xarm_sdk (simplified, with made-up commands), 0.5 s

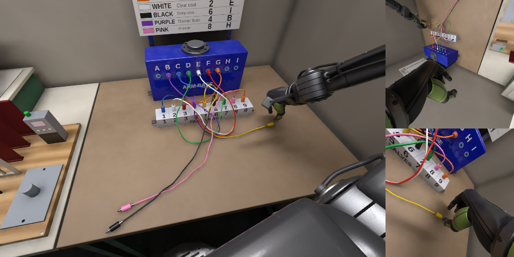R 370 -494 66, -6 -21 -98, 97 -23 -1, 14, tips 15 26 124, 15 67 125, 6 44 75, -10 40 66, -21 39 59. L 634 164 483, 81 2 -59, 38 75 54, 14, tips 15 -26 124, 15 -68 126, 6 -43 74, -10 -40 66, -21 -39 60. Base. Head -26 49. Camera 92 -37 504, 59 -29 -75, -44 -90 0
right.set_servo_cartesian([370.2, -493.8, 66.4, -179.6, 12.8, 76.7])
right.set_gripper_position(125)
right.move_thumb(15.1, 26.3, 124.2)
right.move_index(15.3, 66.8, 125.4)
right.move_middle(5.9, 43.9, 74.6)
right.move_ring(-10.0, 40.4, 66.1)
right.move_little(-21.0, 39.4, 59.3)
left.set_servo_cartesian([633.9, 163.8, 482.6, 137.6, 36.7, 124.4])
left.set_gripper_position(127)
left.move_thumb(15.1, -26.1, 124.2)
left.move_index(15.2, -67.6, 125.5)
left.move_middle(6.2, -43.2, 74.0)
left.move_ring(-9.5, -40.0, 65.8)
left.move_little(-21.4, -38.8, 59.8)
base.move(0.0, 0.0, 0.0)
head.move(-25.9, 48.8)

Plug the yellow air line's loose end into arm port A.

right.set_servo_cartesian([368.7, -494.4, 51.6, -179.7, 13.0, 76.3])
right.set_gripper_position(123)
right.move_thumb(15.3, 26.8, 124.5)
right.move_index(15.7, 66.8, 125.7)
right.move_middle(5.8, 43.9, 74.6)
right.move_ring(-10.0, 40.4, 66.3)
right.move_little(-21.6, 39.5, 58.8)
left.set_servo_cartesian([634.0, 164.9, 482.6, 137.6, 36.7, 124.4])
left.set_gripper_position(124)
left.move_thumb(15.9, -25.4, 124.4)
left.move_index(15.1, -67.9, 125.3)
left.move_middle(6.3, -43.2, 74.1)
left.move_ring(-9.6, -40.0, 65.7)
left.move_little(-21.4, -38.8, 59.6)
base.move(0.1, -0.1, 0.0)
head.move(-25.8, 48.8)
